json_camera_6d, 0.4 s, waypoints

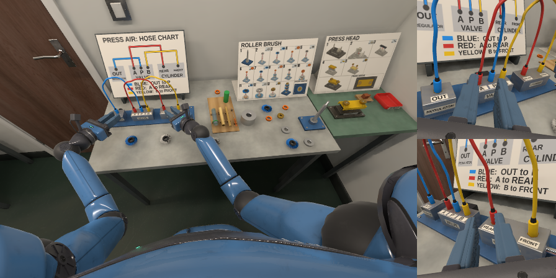R -185 -132 801, -68 -50 53, 72 -57 39, 23. L -419 -100 747, 40 -65 64, 91 34 -23, 23. Base. Camera 696, 0 -56 -83
{"right": {"position": [-0.185, -0.132, 0.801], "rotation": [-0.109, -0.647, -0.755, 0.725, -0.571, 0.385], "gripper": 0.023}, "left": {"position": [-0.419, -0.100, 0.747], "rotation": [0.071, -0.678, -0.732, 0.912, 0.341, -0.227], "gripper": 0.023}, "base": [0.000, 0.000, 0.000]}

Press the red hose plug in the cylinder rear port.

{"right": {"position": [-0.170, -0.124, 0.762], "rotation": [-0.107, -0.646, -0.756, 0.723, -0.572, 0.387], "gripper": 0.023}, "left": {"position": [-0.420, -0.100, 0.747], "rotation": [0.073, -0.679, -0.731, 0.913, 0.341, -0.226], "gripper": 0.023}, "base": [0.000, 0.000, 0.000]}
